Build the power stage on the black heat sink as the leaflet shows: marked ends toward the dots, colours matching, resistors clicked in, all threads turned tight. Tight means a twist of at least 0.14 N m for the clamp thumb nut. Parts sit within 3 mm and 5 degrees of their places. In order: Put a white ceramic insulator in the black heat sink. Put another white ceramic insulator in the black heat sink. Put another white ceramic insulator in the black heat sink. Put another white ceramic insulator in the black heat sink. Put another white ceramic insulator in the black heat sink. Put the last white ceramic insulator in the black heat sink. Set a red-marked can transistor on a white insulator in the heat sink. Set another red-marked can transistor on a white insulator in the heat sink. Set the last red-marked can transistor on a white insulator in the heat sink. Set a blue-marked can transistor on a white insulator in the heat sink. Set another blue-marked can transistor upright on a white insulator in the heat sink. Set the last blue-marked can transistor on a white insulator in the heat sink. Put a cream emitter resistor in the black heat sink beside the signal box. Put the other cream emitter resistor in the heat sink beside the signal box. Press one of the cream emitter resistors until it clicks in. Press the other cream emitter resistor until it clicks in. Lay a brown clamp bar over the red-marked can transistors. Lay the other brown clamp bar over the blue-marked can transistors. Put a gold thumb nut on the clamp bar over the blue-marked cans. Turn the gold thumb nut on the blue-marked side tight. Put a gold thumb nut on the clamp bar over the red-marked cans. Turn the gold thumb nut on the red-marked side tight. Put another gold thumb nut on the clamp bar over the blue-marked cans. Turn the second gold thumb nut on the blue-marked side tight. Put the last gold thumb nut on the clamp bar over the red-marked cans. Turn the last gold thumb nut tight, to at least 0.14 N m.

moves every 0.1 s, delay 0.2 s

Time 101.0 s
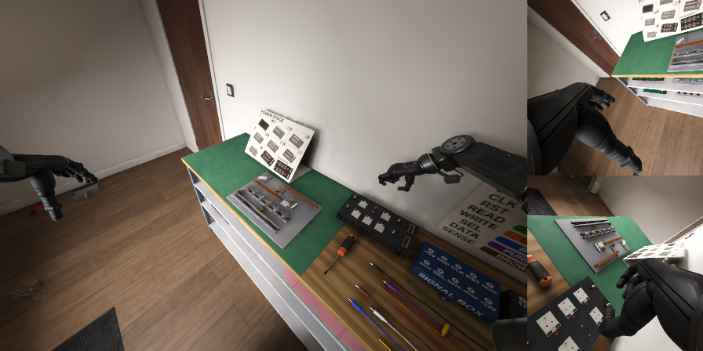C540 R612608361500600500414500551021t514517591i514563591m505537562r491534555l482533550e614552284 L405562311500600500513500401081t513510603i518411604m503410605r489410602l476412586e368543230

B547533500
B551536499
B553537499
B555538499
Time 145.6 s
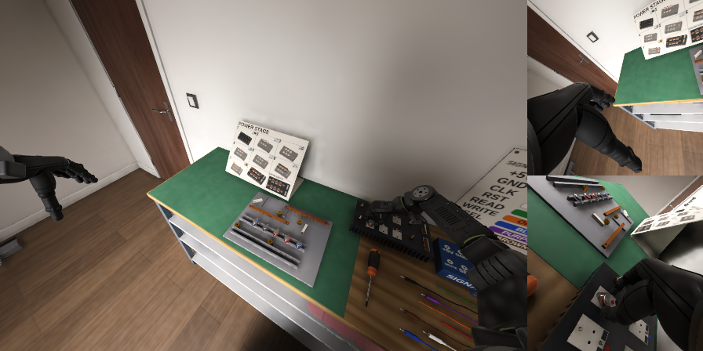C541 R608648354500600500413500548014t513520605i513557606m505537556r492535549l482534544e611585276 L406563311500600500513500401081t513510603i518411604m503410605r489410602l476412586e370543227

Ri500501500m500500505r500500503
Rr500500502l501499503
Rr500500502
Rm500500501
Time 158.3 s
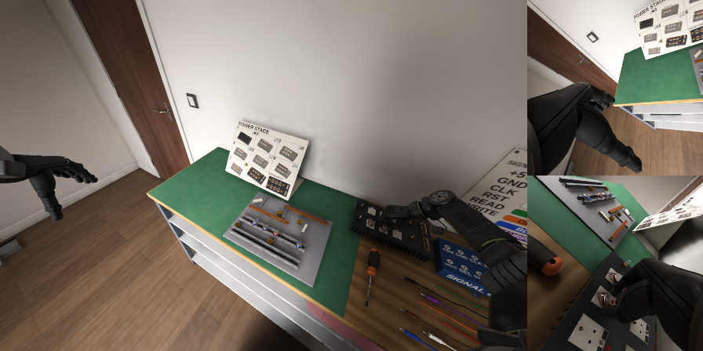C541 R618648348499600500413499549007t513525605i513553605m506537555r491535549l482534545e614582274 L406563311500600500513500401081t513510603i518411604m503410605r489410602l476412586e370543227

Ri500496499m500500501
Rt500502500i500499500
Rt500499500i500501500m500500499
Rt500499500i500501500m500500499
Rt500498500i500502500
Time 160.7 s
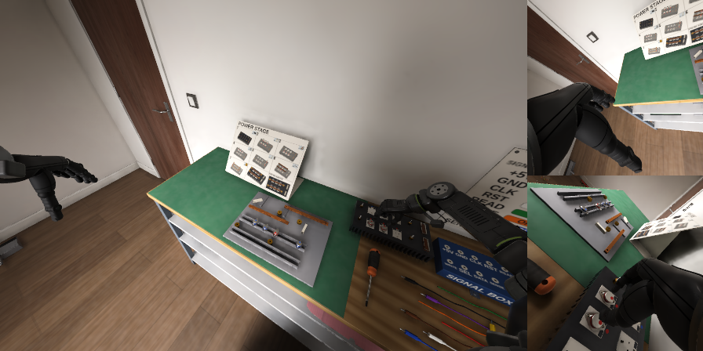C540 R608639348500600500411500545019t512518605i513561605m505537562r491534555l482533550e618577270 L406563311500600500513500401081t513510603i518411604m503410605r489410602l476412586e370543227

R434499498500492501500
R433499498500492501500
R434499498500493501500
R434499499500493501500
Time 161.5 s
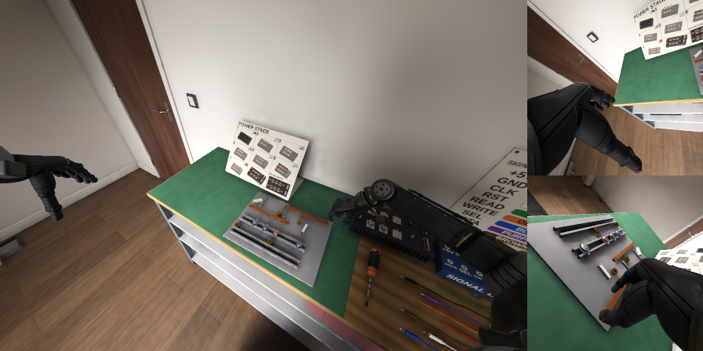C541 R564638348501600499404501529019t512518605i513561605m505537562r491534555l482533550e613583276 L406563311500600500513500401081t513510603i518411604m503410605r489410602l476412586e370543227

R435499498501493501500
R435499499500493501500
R435499499500493500500
R435500499500492500500
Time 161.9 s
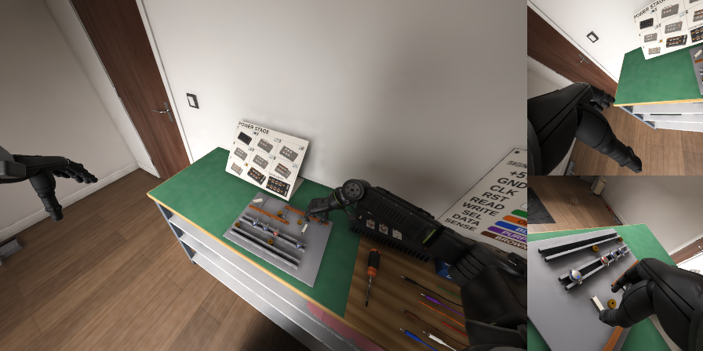C541 R542639348500600500402500520019t512518605i513561605m505537562r491534555l482533550e604588283 L406563311500600500513500401081t513510603i518411604m503410605r489410602l476412586e371543227

R436502498500492500500
R443511498501493501500
R453520498501495501500
R469524498
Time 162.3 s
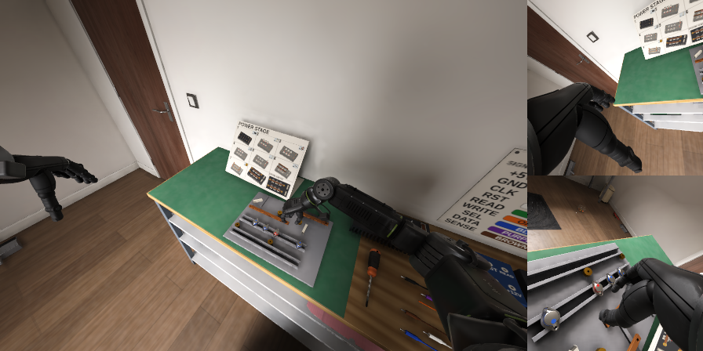C541 R520640348500600500401500511019t512518605i513561605m505537562r491534555l482533550e592594292 L406563311500600500513500401081t513510603i518411604m503410605r489410602l476412586e371543227

R485522499
R495517499500499500500
R500511499
R500506499
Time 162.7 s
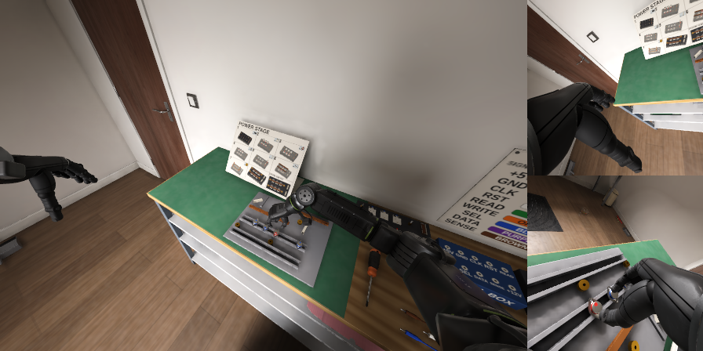C541 R512647348500600500400500509019t512518605i513561605m505537562r491534555l482533550e585598293 L406563311500600500513500401081t513510603i518411604m503410605r489410602l476412586e371543227

R501503499
hold
hold
hold
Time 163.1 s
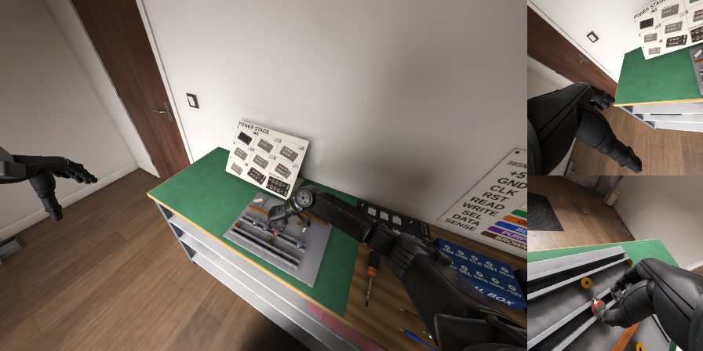C541 R512649348500600500400500508019t512518605i513561605m505537562r491534555l482533550e585598293 L406563311500600500513500401081t513510603i518411604m503410605r489410602l476412586e371543227

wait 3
R502500500
hold
hold
R501499499
hold
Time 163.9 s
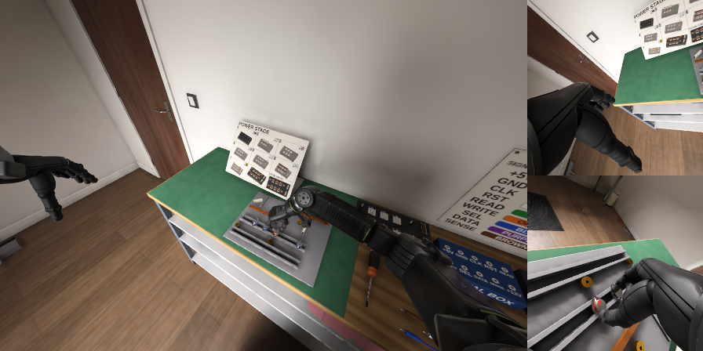C541 R513649348500600500400500508019t512518605i513561605m505537562r491534555l482533550e585598293 L406563311500600500513500401081t513510603i518411604m503410605r489410602l476412586e371543227

hold
R501505499500499500500
R501510499500498500500
R501514499
R500514499
R500512499
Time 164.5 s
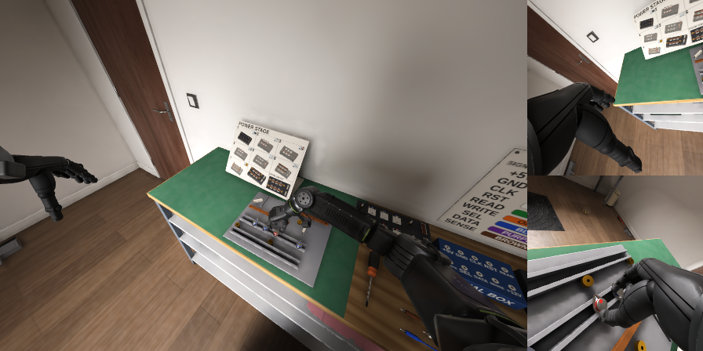C541 R513651348500600500400500507019t512518605i513561605m505537562r491534555l482533550e584599293 L406563311500600500513500401081t513510603i518411604m503410605r489410602l476412586e371543227

R500508499
R501505500
hold
hold
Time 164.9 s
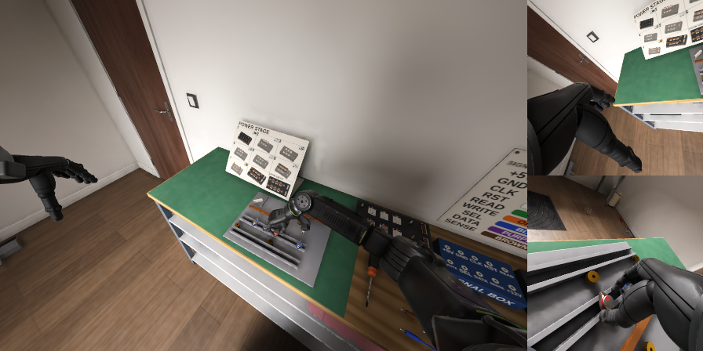C541 R513655348500600500400500507019t512518605i513561605m505537562r491534555l482533550e582600293 L406563311500600500513500401081t513510603i518411604m503410605r489410602l476412586e371543227

R501499499
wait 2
Rt500507500i500495500
hold
Ri500495500
Rt500506500i500494500
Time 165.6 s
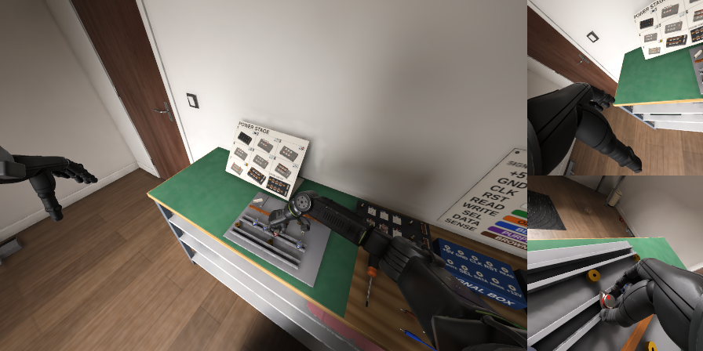C541 R513656348500600500400500507013t512522605i513558606m505537562r491534555l482533550e582600293 L406563311500600500513500401081t513510603i518411604m503410605r489410602l476412586e371543227

Rt500506500i500495500
Rt500506500i500494500
Rt500504498i500496498
Rt501508497i501491497m500500498r500500498l500500499
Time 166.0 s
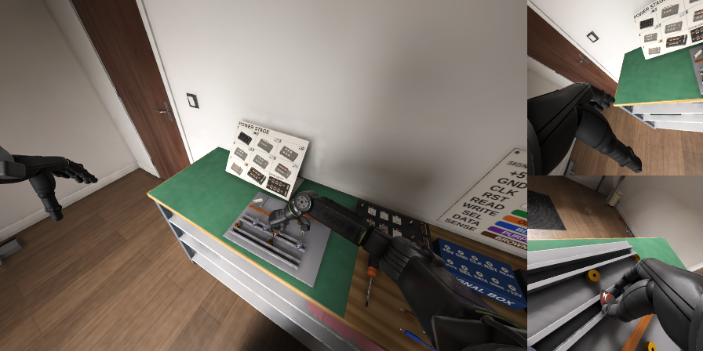C541 R513656348500600500400500507007t512526606i513554606m505537562r491534555l482533550e582600293 L406563311500600500513500401081t513510603i518411604m503410605r489410602l476412586e371543227

Rt501513495i502487495m500500497l501500498
Ri502488496r500500497
Rm500500497l501500498
Rr500500498l500500498
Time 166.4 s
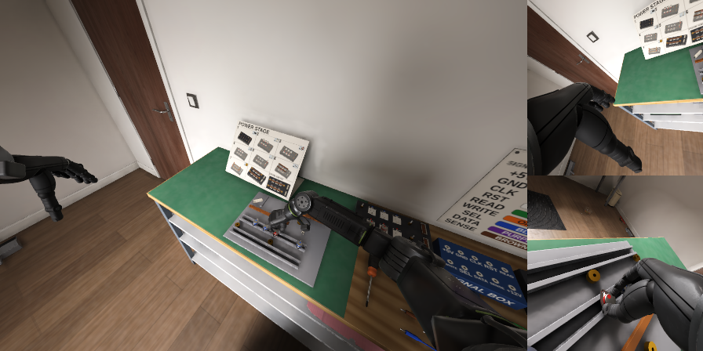C541 R513656348500600500400500507006t512527604i513553605m505537559r491534553l482533548e582600293 L406563311500600500513500401081t513510603i518411604m503410605r489410602l476412586e371543227

Rm500500497r500500498l500500498
hold
Rm500500497r500500498l500500498
hold
Rm500500498r500501498l500501498
R501495499
R501489499m500501498r500501498
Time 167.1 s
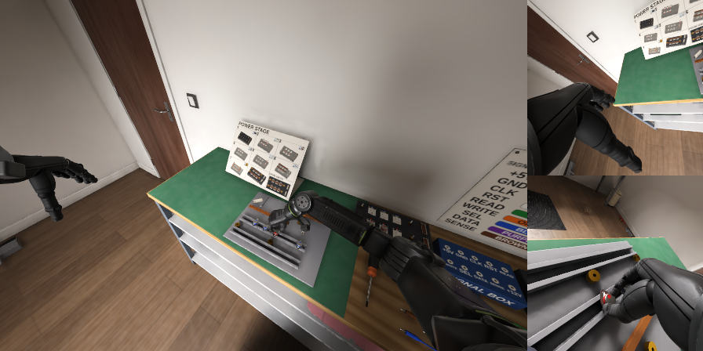C541 R513656348500600500400500507006t512527604i513553605m505537555r492534550l482534545e582600293 L406563311500600500513500401081t513510603i518411604m503410605r489410602l476412586e371543227

R501479499
R501470499
R504459499500503500500e514484505
R510454498500507500500
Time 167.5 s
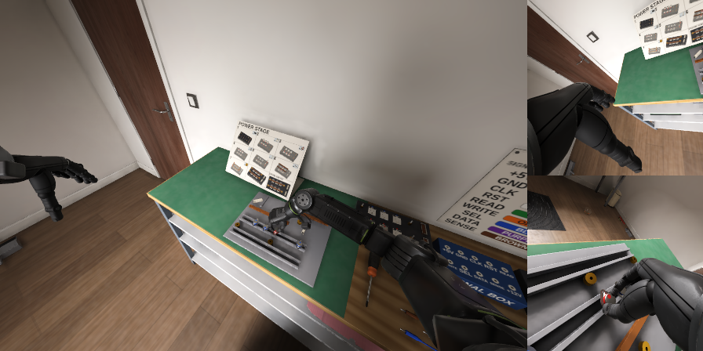C541 R513650348500600500400500507006t512527604i513553605m505538553r492534548l482534544e584598293 L406563311500600500513500401081t513510603i518411604m503410605r489410602l476412586e371543227

R518461498500513500500
R525474497500518500500
R529487497500522501500
R531494497500523501500
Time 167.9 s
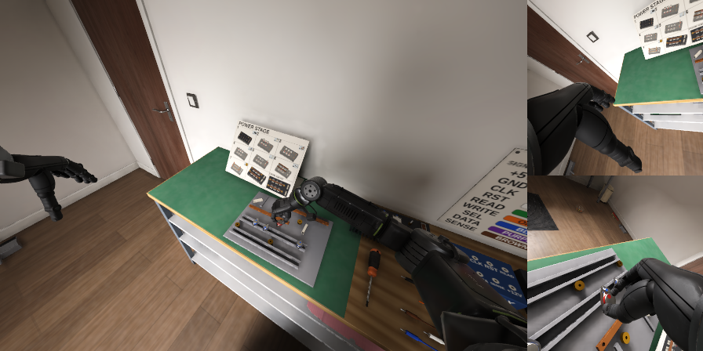C541 R518637348501600500402501519006t512527604i513553605m505538553r492534548l482534544e592593292 L406563311500600500513500401081t513510603i518411604m503410605r489410602l476412586e371543227

R531498497500524501500
R531500498500524500500
R531500498500524500500
R531500498500524500500
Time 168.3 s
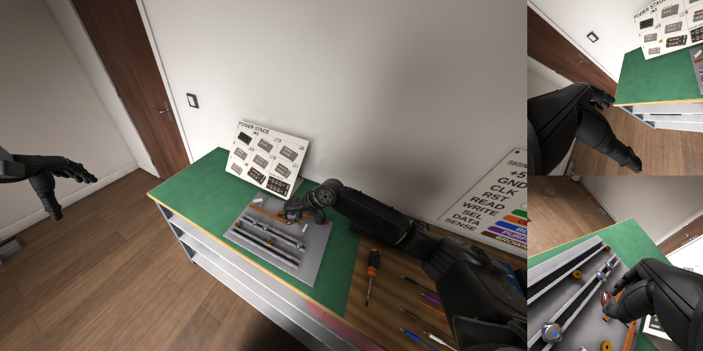C541 R528635347500600500411500546006t512527604i513553605m505538553r492534548l482534544e601591285 L406563311500600500513500401081t513510603i518411604m503410605r489410602l476412586e371543227

R531499498500524500500
R531499497500524500500
R532499497500523500500
R531500497500523500500
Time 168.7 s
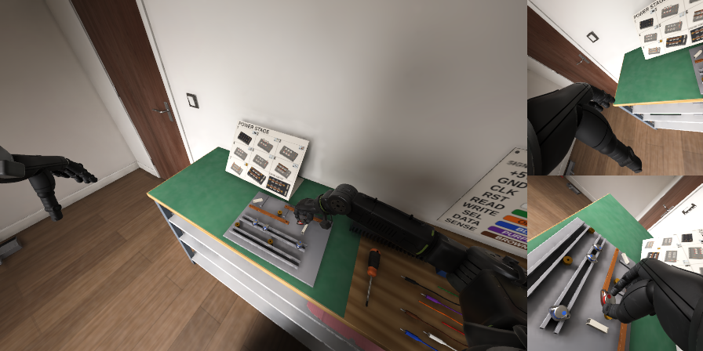C541 R538635347500600500427500569006t512527604i513553605m505538553r492534548l482534544e608589279 L406563311500600500513500401081t513510603i518411604m503410605r489410602l476412586e371543227

R531500498500524500500
R531500498500524500500
R531499498500524500500
R531499497500524500500
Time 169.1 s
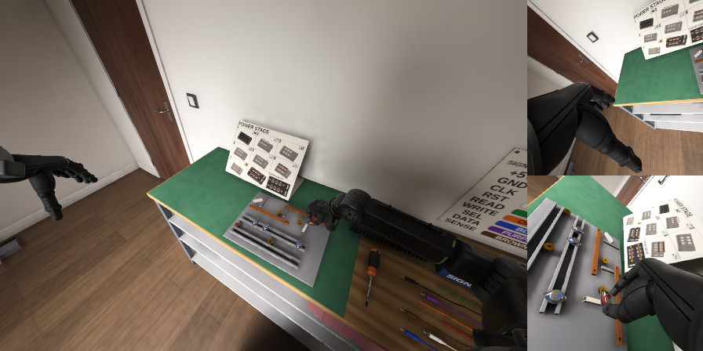C541 R548636346500600500449500586006t512527604i513553605m505538553r492534548l482534544e613586273 L406563311500600500513500401081t513510603i518411604m503410605r489410602l476412586e371543227

R531499497500524500500
R531500497500524499500
R531500498500524499500
R531500498500524499500
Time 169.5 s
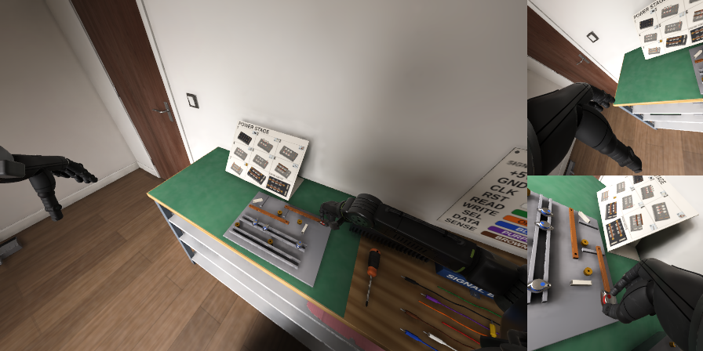C541 R559636346500600500475500597006t512527604i513553605m505538553r492534548l482534544e616583268 L406563311500600500513500401081t513510603i518411604m503410605r489410602l476412586e371543227

R530499498501524500500
R531499497501524500500
R531499497500524500500
R531500497500524500500
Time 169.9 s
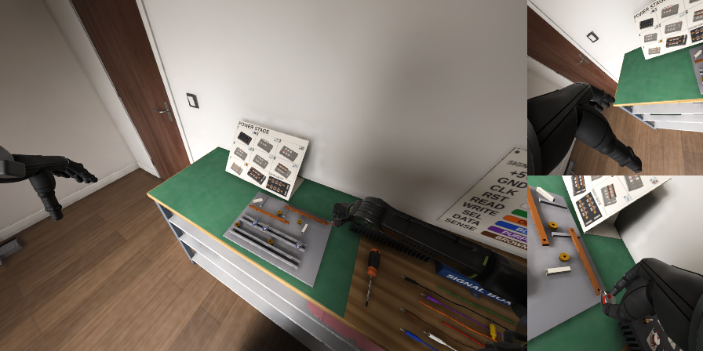C541 R569636345500600500503500600006t512527604i513553605m505538553r492534548l482534544e619581265 L406563311500600500513500401081t513510603i518411604m503410605r489410602l476412586e371543227

R531499498500524499500
R530499498500523499500
R530499498500523499500e502495499
R530500497500524500500
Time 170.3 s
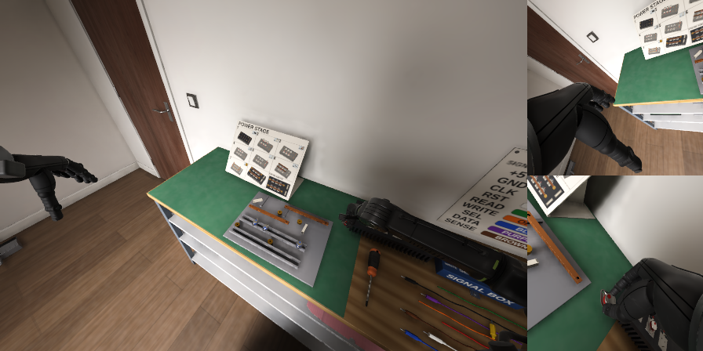C540 R580636345500600500531500595006t512527604i513553605m505538553r492534548l482534544e620580263 L406563311500600500513500401081t513510603i518411604m503410605r489410602l476412586e370543227

R531500497500524500500
R531499497500524500500
R531499497500524500500
R531499497500524499500
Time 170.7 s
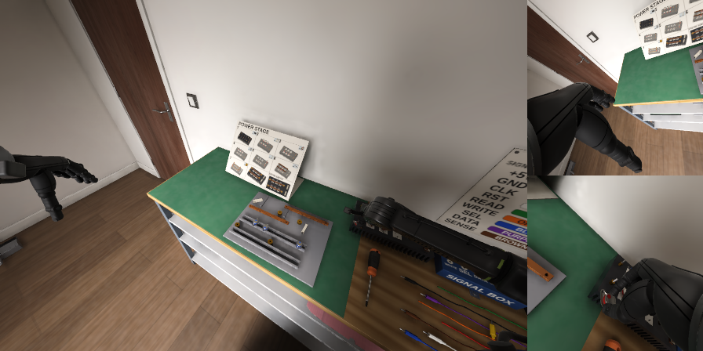C541 R590636344499600500556500583006t512527604i513553605m505538553r492534548l482534544e620578263 L406563311500600500513500401081t513510603i518411604m503410605r489410602l476412586e370543227

R531499498500524499500e500497504
R530500498500524499500e502487508
R530499498500524500500e503477513
R530499497500524500500e503471515
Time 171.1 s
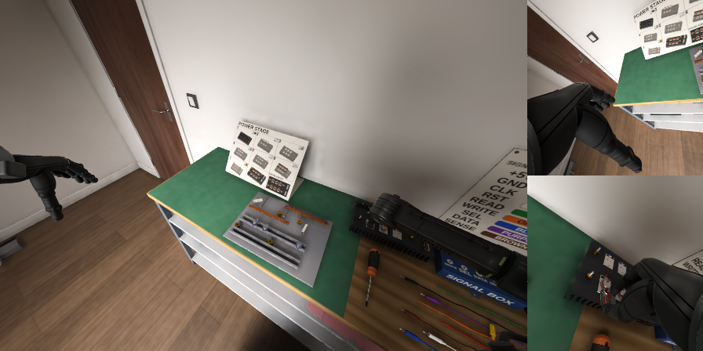C540 R600636344500600500577500564006t512527604i513553605m505538553r492534548l482534544e621577264 L406563311500600500513500401081t513510603i518411604m503410605r489410602l476412586e370543227

R531499497500524500500e502470515
R532498497500524500500e500473515
R533498497500524499500e498475516
R532499497500524499500e497479515
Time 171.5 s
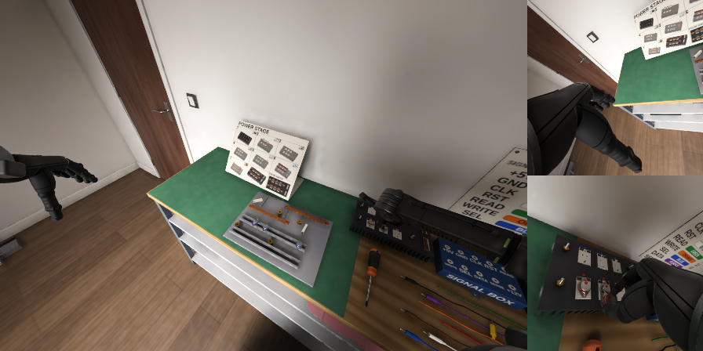C541 R610636343499600500592500540006t512527604i513553605m505538553r492534548l482534544e621567269 L406563311500600500513500401081t513510603i518411604m503410605r489410602l476412586e370543227

R532499497500524499500e496483514
R531499497500524500500e495485515
R530505497500523500500e494490514
R527511497500521500500e493498514
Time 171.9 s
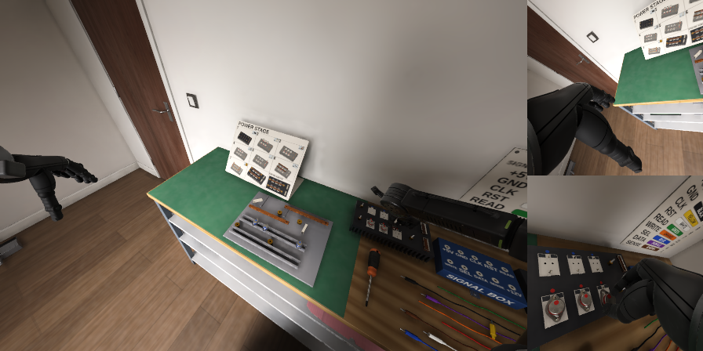C541 R621636342500600500599500513006t512527604i513553605m505538553r492534548l482534544e620561273 L406563311500600500513500401081t513510603i518411604m503410605r489410602l476412586e370543227

R519517498500514499500e492504515
R510519499500508499500
R504516499
R501512498
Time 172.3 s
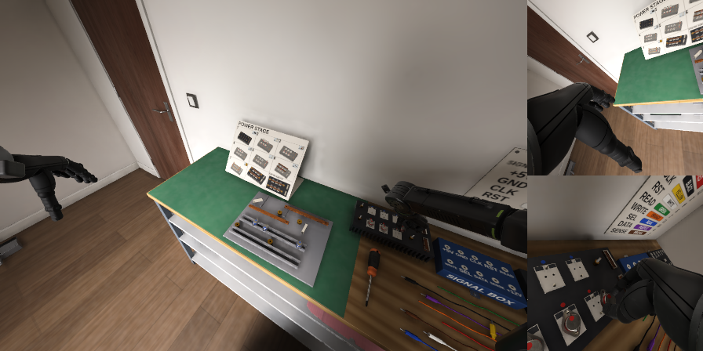C541 R628641342500600500600500494006t512527604i513553605m505538553r492534548l482534544e618561278 L406563311500600500513500401081t513510603i518411604m503410605r489410602l476412586e370543227

hold
R500503499500500500500
hold
hold
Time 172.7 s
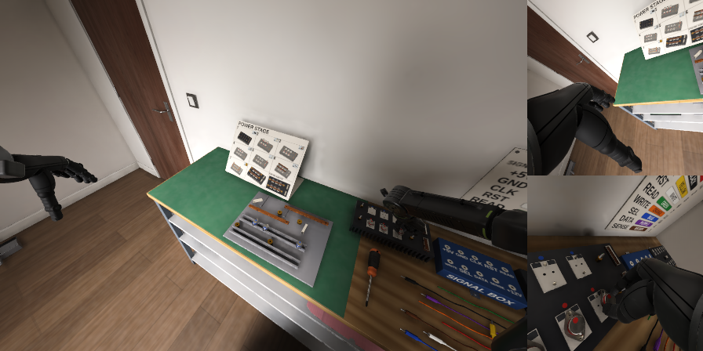C541 R629644342500600500600500493006t512527604i513553605m505538553r492534548l482534544e617562279 L406563311500600500513500401081t513510603i518411604m503410605r489410602l476412586e370543227

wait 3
R499499498
hold
R499499499
hold
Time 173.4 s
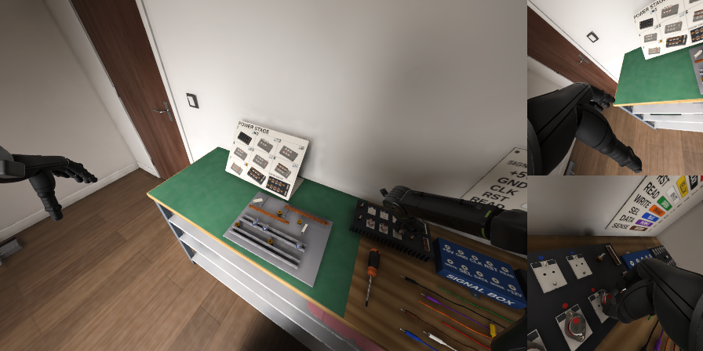C541 R629644342500600500600500493006t512527604i513553605m505538553r492534548l482534544e617562279 L406563311500600500513500401081t513510603i518411604m503410605r489410602l476412586e370543227

hold
R499500499500499500500
R499501499500498500500
R499501500500497500500
R499501500500496500500
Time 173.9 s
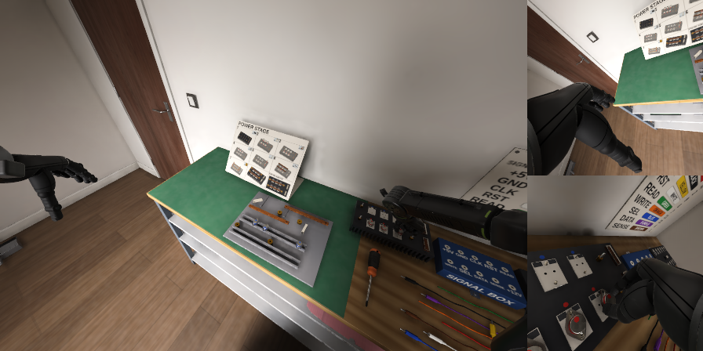C541 R628645342500600500600500494006t512527604i513553605m505538553r492534548l482534544e617562279 L406563311500600500513500401081t513510603i518411604m503410605r489410602l476412586e370543227

hold
hold
hold
R499501499501501500500
